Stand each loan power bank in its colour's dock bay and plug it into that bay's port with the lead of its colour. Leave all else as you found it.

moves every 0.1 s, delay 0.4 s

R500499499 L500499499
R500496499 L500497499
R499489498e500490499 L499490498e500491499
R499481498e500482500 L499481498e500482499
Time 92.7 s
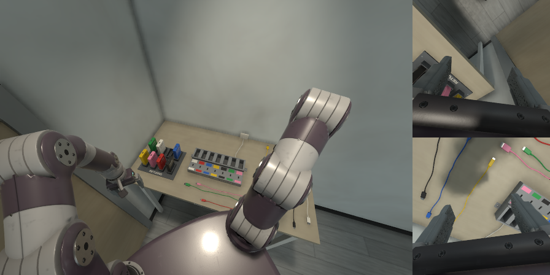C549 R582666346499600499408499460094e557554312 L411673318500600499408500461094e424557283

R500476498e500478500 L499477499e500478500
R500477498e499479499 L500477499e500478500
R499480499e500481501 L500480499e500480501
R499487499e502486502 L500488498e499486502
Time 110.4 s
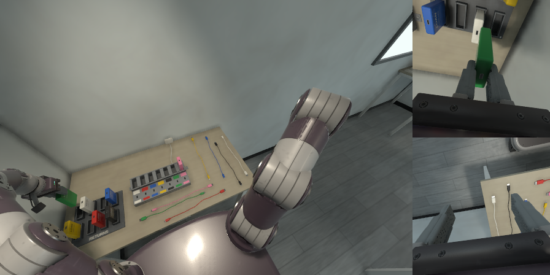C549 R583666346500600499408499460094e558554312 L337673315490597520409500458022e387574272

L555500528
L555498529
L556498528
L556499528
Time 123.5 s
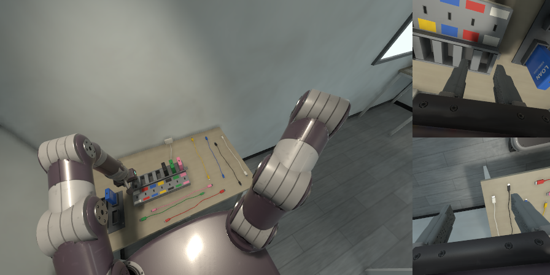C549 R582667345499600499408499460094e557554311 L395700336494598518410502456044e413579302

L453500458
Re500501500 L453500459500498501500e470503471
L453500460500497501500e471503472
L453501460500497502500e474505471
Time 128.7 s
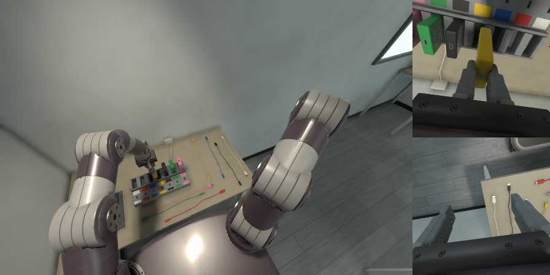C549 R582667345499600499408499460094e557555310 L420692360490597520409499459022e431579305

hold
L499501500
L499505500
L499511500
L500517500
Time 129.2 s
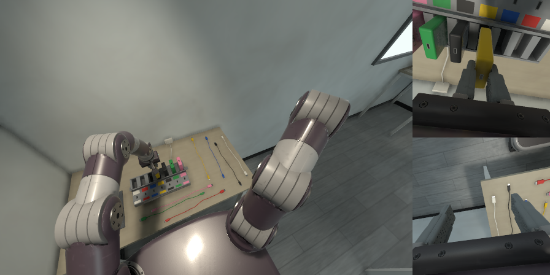C549 R582667345499600499408499460094e557555311 L421694362491597521409500459022e433583307

L500522499
L500524499
L499518499
L499510498
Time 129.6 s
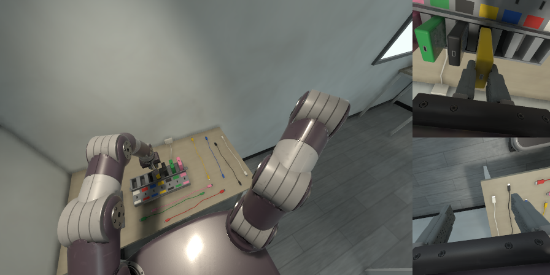C549 R582667345499600499408499460094e557555311 L421698362491597520409500459022e432585308

L500504498
hold
hold
hold
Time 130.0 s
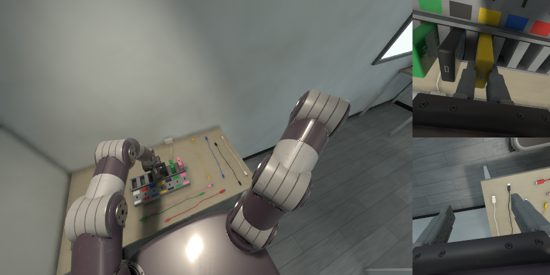C549 R582667345499600499408499460094e557555311 L421708362491597520409500459022e432594311

L500501499500500499518
hold
L499500499
hold
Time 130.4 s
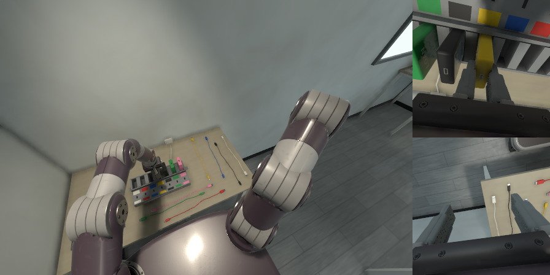C549 R582667345499600499408499460094e557555311 L421708362490597520409499459022e432595311

L499497498
L499491498
L497484497500500500504
L488480491
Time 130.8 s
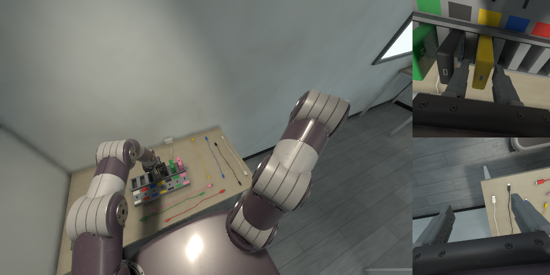C549 R582667345499600499408499460094e557555311 L421709362491598520409500459040e432595311

L477480484
L463487475500501500500
L452494468
L447498465
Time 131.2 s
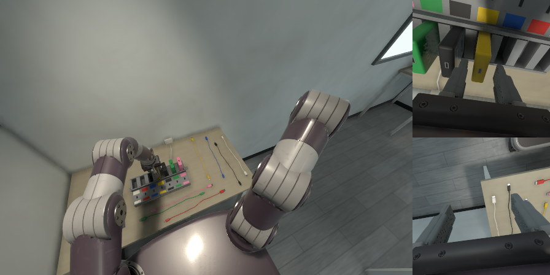C549 R582667345499600499408499460094e557555311 L420704361491597520409500460044e431592310

L446499465500500501500
L446500464
L446499464
L448500465
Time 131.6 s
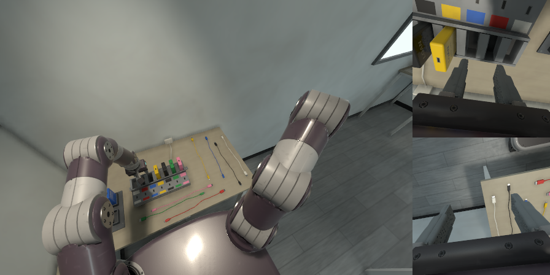C549 R582667345499600499408499460094e557555311 L403699350492597521408501460044e421584305

Re500501500 L452500467500501500500e468501480
L463500474
L476500483
L489500491
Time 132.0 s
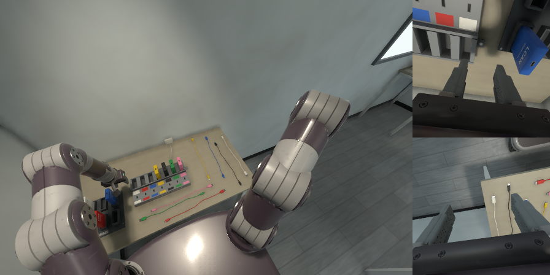C549 R583667345499600499408499460094e557555311 L380699336491597521408500460044e406582296

hold
L500499499
hold
L499500499
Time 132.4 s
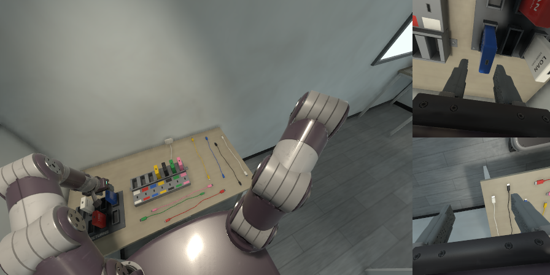C549 R583667345499600499408499460094e557555311 L367700327492597521408501461044e395583289

L498505499
L497510499500499501500
L497515499
L497518500
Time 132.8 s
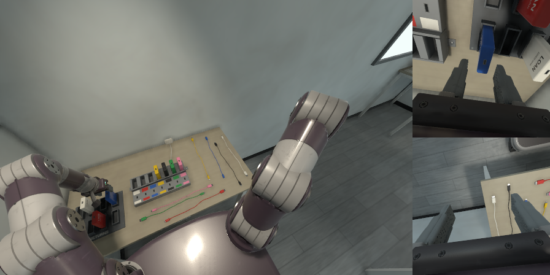C549 R583667345499600499408499460094e557555311 L366700326492597521408500461044e395583288

L498515499
L500510499500500500460
L501504499500500500460
L500500499500500501465
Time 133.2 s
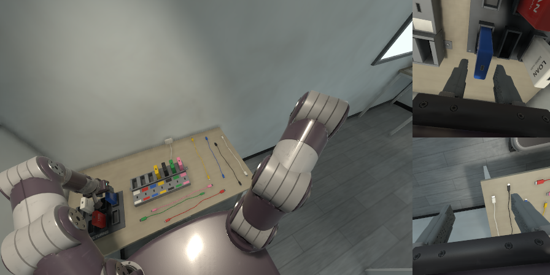C549 R583667345499600499408499460094e557555311 L365705326491597521408500461044e393587289

hold
L500498499500500500500
L500493499
L500484499
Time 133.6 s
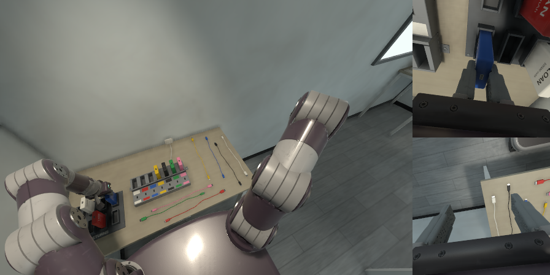C549 R583667345499600499408499460094e557555311 L365709326491597520408500460022e393591290

L502472500
L505464502
L514467508
L524475515
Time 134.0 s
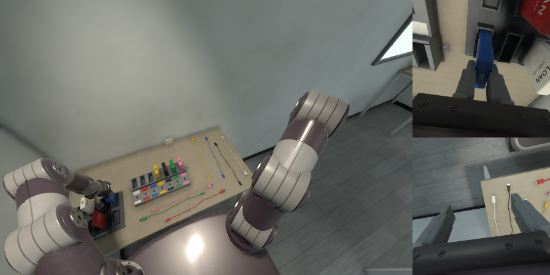C549 R583667345500600499408499460094e557555311 L365707326491597520408499460022e393591290

L536485523
L544493529
L548497531501500499500
L549497531
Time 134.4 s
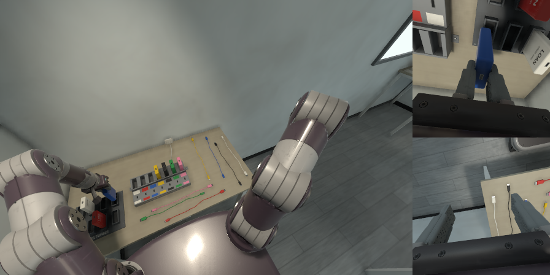C549 R583667345500600499408499460094e557555311 L369694329490597520408499460022e397580289

L548497531
L547498530
L541502526
L532505520501499499500
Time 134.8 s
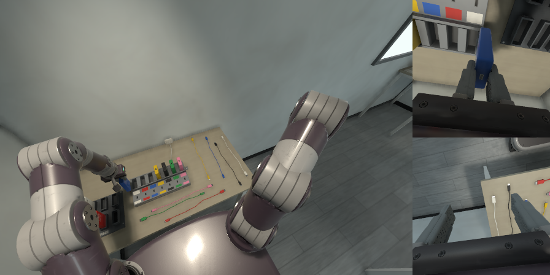C549 R583667345500600499408499460094e557555311 L388692341490597520408499460022e409576296

L520506512
L509506505
L503503501
hold
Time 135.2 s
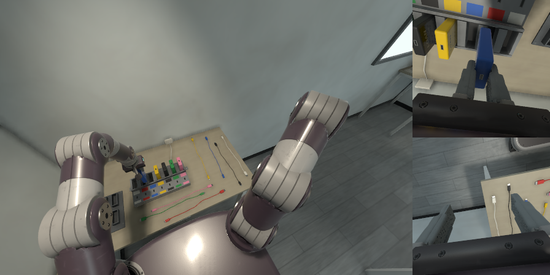C549 R582667345499600499408499460094e556555311 L406692354490597520408499460022e422578303

hold
hold
L499502499
L499506500
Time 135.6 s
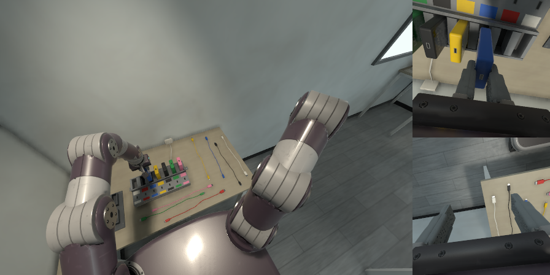C549 R582667345499600499408499460094e557555311 L411695357491597521409500459022e425581305

L499511500
L499516500
L499522499
L499525498
L500519498
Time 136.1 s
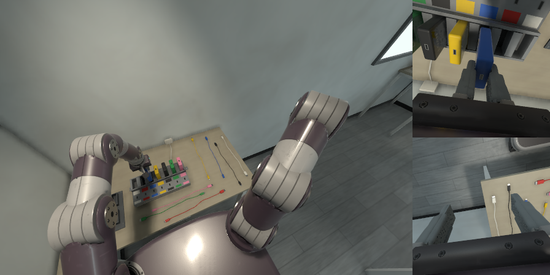C549 R582667345499600499408499460094e557555311 L410697357491597521409500459022e425583306

L500511498
hold
L499500498
hold
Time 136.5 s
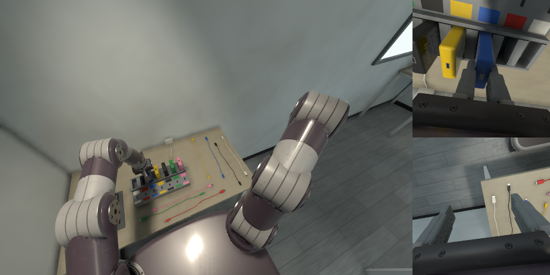C549 R582667345499600499408499460094e557555311 L410707357491597521409500459022e424591309

hold
L499501499500500500518
hold
hold
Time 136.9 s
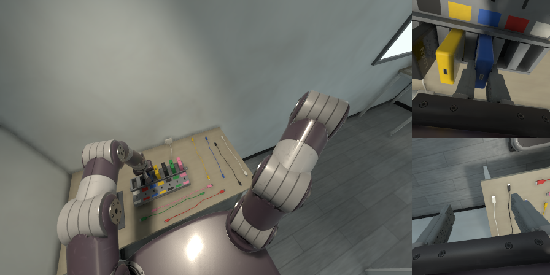C549 R582667345499600499408499460094e556555311 L410709357491597521409500459022e424593310

hold
L500497499
L500492498
L498485496500501500504
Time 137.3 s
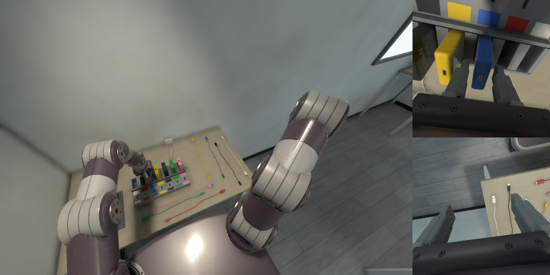C549 R582667345499600499408499460094e557555311 L410709357491597521409500459040e424594310

L491480489499501499500
L483480479499501498500
L474486467499501497500
L465494457499501496500
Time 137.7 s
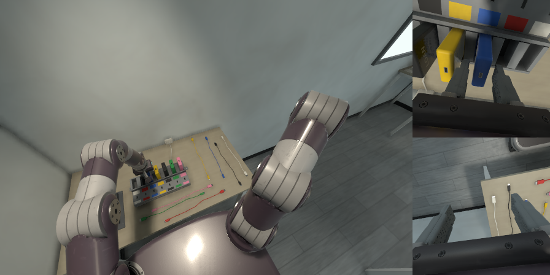C549 R582667345499600499408499460094e557555311 L410707357491597521409500460040e424592309

L461498452500501496500
L460499451501501498500
L460500451
L460500450501500501500
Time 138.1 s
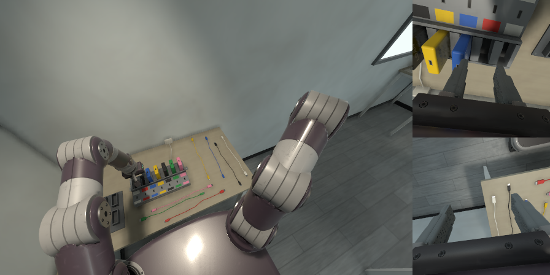C549 R582667345499600499408499460094e556555311 L401700346495598520408503461044e418583304

L459500450501499502500
L459500450500499503500
L461500452499499504500
L464500456499499504500
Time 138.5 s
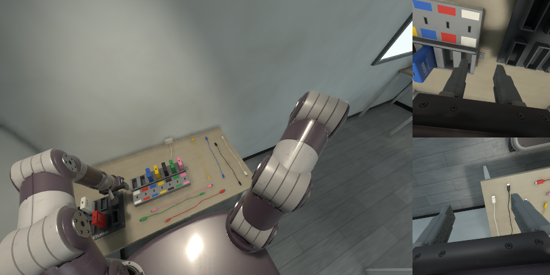C549 R583667345499600499408499460094e557555311 L385700326498598522408506462044e405581291

L472500466498499503500
L482500477498499502500
L491500488
hold
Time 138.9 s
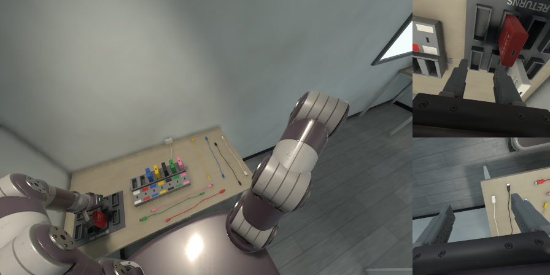C549 R583667346499600499408499460094e557555311 L368700306494597523408503461044e397581275

hold
hold
L502504499500499501500
L503510499
